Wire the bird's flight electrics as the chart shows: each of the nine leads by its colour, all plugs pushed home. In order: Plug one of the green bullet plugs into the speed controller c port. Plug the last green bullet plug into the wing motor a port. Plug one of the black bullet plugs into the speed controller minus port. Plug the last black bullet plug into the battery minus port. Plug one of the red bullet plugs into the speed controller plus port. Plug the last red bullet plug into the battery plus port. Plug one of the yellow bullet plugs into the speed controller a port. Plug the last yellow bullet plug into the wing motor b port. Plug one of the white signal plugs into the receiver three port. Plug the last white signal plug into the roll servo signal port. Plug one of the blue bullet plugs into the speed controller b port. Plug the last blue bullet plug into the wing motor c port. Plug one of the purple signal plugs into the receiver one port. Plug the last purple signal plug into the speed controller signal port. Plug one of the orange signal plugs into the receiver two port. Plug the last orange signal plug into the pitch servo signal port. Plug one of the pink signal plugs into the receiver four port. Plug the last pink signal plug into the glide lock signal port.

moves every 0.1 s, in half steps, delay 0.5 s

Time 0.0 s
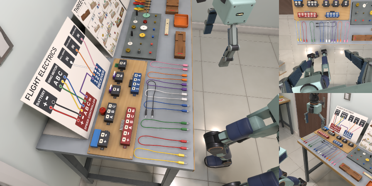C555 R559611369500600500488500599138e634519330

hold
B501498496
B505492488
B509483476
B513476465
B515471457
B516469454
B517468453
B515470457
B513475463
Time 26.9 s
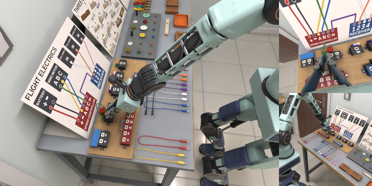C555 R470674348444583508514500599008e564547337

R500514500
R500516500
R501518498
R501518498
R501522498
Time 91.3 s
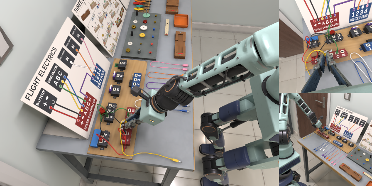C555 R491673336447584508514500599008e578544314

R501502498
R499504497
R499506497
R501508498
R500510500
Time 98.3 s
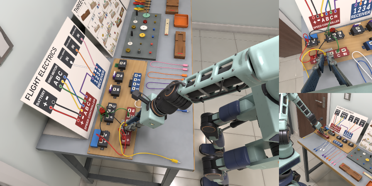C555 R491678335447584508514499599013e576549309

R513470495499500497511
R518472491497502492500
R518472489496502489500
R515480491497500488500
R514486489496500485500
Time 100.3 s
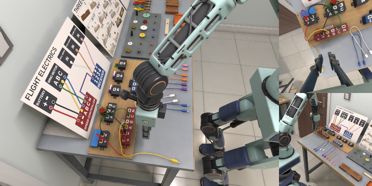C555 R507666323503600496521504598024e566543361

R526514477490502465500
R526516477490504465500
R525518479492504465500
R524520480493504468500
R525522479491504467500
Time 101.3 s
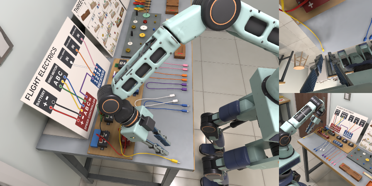C555 R522672310562576479530502595024e545574361

hold
R500500500500500500500
hold
R501500498500500500495
R503506499
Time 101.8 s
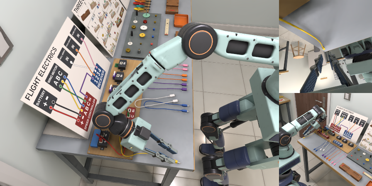C555 R527680306579554472533500594024e539595358

R503514497500498500500
R503520497
R503518497500498500500
R503514499
R500512500
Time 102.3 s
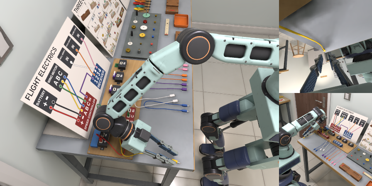C555 R528681305580553472533500594023e538597358

hold
R500504500
R500500500502500501481
R500500500
R500500500500500500500
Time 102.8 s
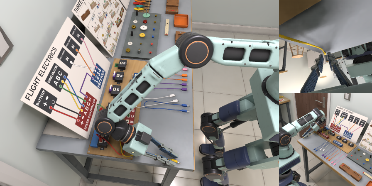C555 R528686305581553473532500595019e538600356

hold
hold
hold
hold
hold
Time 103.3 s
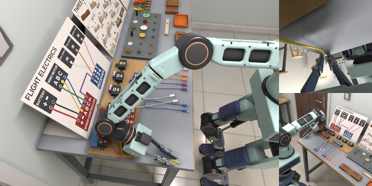C555 R528687305580553473532499595011e538601356

R497472501502498505500
R496442505503498512500e513428519
R488422512506498525500e523394526
R481420518507496532500
R469424523508496535500
R463436532507496532500
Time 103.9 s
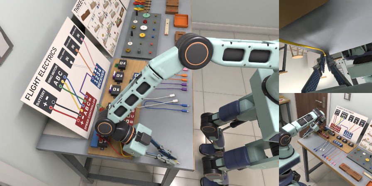C555 R528686305580553473532499595008e538601356

R458446538507496532500
R455454541509496533500
R452464542509496533500
R449470545508496535500
R450476545508496535500
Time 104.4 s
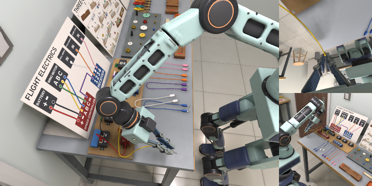C555 R523666309564574479529502596008e545574361

R449480545510498535500
R449484545510498535500
R451488544508496535500
R453492544508496535500e536466512
R452494546509496537500
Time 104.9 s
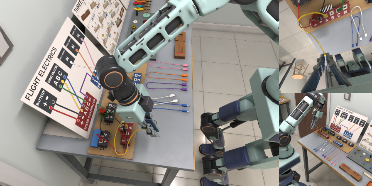C555 R510655321538592487525504597008e555556363

R450496545507496536500
R450498545508496535500
R450500545508496535500
R452504546510498535500
R452510546510498535500
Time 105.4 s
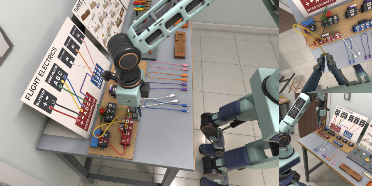C555 R496652333506600495521503598008e565545365

R453518544508496535500
R459532541508496535500
R466548535508498535500
R480562519506498525500
R490570507503498512500
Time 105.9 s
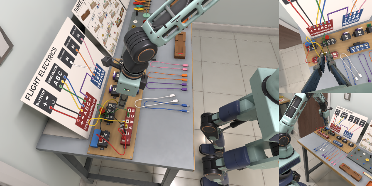C555 R483653346473596503517502599008e573539365

R497562503
R499546502
R500524500
R500508500
hold
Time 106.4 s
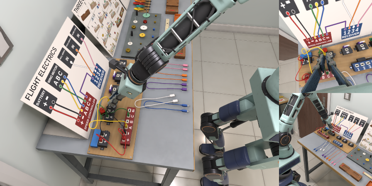C555 R474665354448585507513500599008e570540355

hold
R502504501
R500508500
R493506497
R487500494
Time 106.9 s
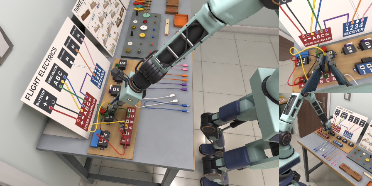C555 R473673355447585507514500599008e565545345

R490498498
hold
R500500500
hold
hold
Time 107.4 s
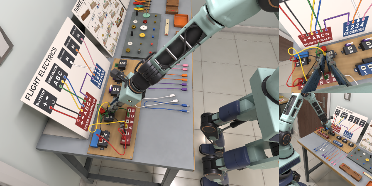C555 R473674354447585507514500599008e564546345

R501500498
R502500496
R501502498
R500506500
R499510502
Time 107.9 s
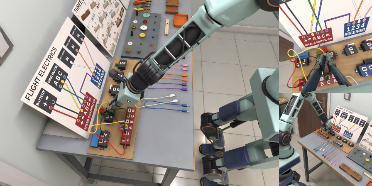C555 R472674354447585507514500599008e563546346

R500510500
R501512498
R501516498
R501518498
R503518499
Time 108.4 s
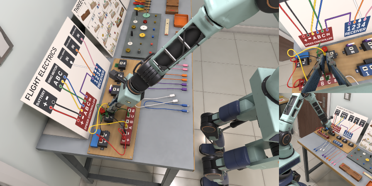C555 R472675354447585507514500599008e563546345

R503518499
R503522499
R503524499
R503526499
R503522499
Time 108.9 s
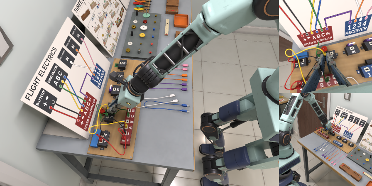C555 R472677354447584508514500599008e562548342

hold
hold
R503512499
R503504499
R503500499
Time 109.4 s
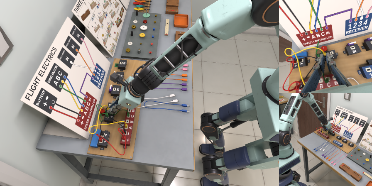C555 R472678354446584507514500599008e561550339

R503498499
hold
hold
R503498499500500500510
R503498499500500500505
hold
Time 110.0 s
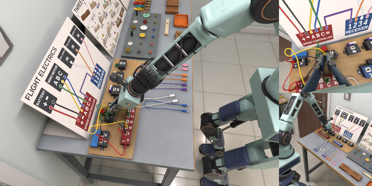C555 R472678354447584508514500599008e561549341

hold
hold
R500502500
R500498500
R503490499
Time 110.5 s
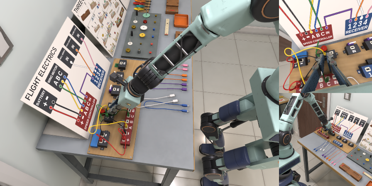C555 R472678354447585508514500599013e561549341

R505480498
R510470498
R513460500501500498511
R519452502501500494500e533466572
R522450506500498487500e533470601
R528452511499498478500e528482601
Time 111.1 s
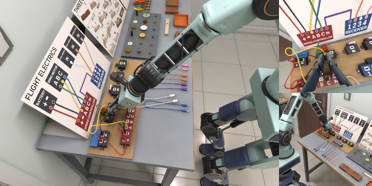C555 R472677354447585507514500599013e562548342

R536462508499496469500e521494584
R542468509499494464500
R548474511498494462500
R552480511498494462500
R554488512498494462500
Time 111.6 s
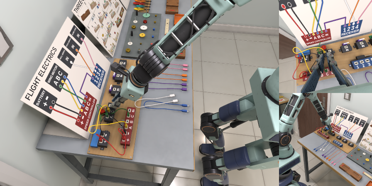C555 R477665355453588508513498599013e569540355

R554494512500494462500
R553498514500494462500
R555500514501496461500
R555504514501496461500
R553508514500496462500
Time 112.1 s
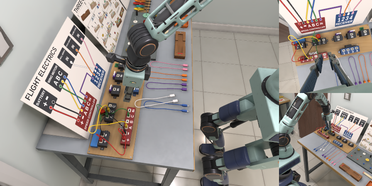C555 R490657357484598506507495600024e573540371

R553512514500496462500
R553516514500494462500
R553518514500494462500
R552520515502496463500
R552524515502496463500e463552509
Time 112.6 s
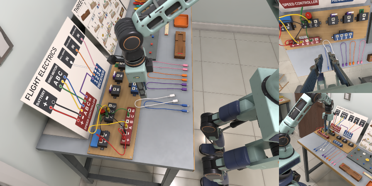C555 R505656361518598506500493600024e568545374

R550530512500494462500
R550534512500494462500
R543538511502494463500
R539544511502494463500
R533552509501494465500
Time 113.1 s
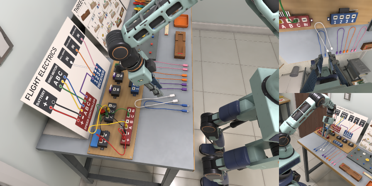C555 R519661365550586508493494600024e559555375

R528554506499496469500
R518550504501498478500
R510540502501498489500
R504520502
R500506500
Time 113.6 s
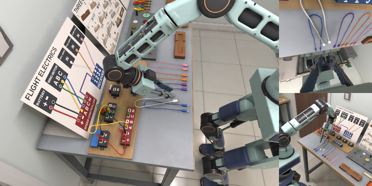C555 R531671369576564512486498599024e549573376

hold
hold
hold
R505508503499498502495
R510516502499496502500
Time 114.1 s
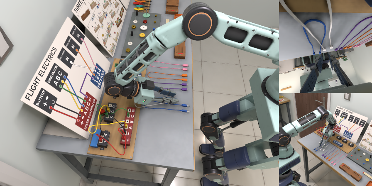C555 R535681370584552513484500599024e542589374

R508518502
R504518502500498500500
R502514501
R500510500
R500506500
hold
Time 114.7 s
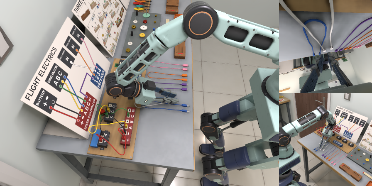C555 R536683370583553514483500599019e543589374

R500502500500500500481
hold
hold
hold
hold
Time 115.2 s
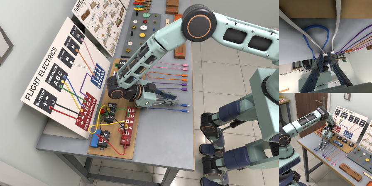C555 R536686370583553515482500598019e542591374

hold
R496478505499500511500
R490454507501502522500e527424523
R487446509500506529500e538408527
R481454513498506532500e543410522
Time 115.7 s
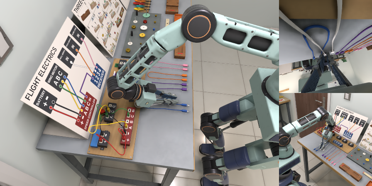C555 R536686370583553515482500598011e542591374

R474460514499506535500e545418521
R472462518499506535500e549424518
R471468520497506534500
R469472519499506535500
R469476519499506535500
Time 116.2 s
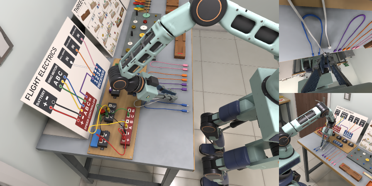C555 R534679371575564514484498599011e547577378

R468478521499506535500
R468480521499506535500
R467482520499506535500
R468486521499506535500
R468488521499506535500
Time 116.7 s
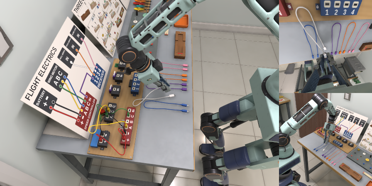C555 R527669376551586510491494599011e561557382

R468492521499506535500
R468494521499504535500
R468498522500504538500
R468500522500506538500
R468504522499506535500
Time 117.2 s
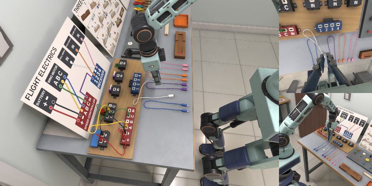C555 R518664381521598507498493600011e574544383

R468508522499506535500
R469516523499506535500
R472520522499506535500
R477530520499506535500
R485536517500504533500
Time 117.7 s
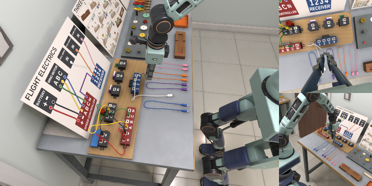C555 R509663387487599506506494600011e584536383

R491538516501502522500
R495534515
R499524511
R500508504
hold
